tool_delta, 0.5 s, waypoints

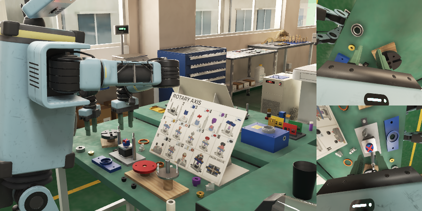R -150 489 1357, -1 100 2, -78 0 -63, 36. L -328 556 1470, 0 100 -1, 42 1 91, 40. Base. Camera 643, 0 28 96, 100 2 0

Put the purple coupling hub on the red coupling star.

R615476483500500534503 L500500500 B500500500
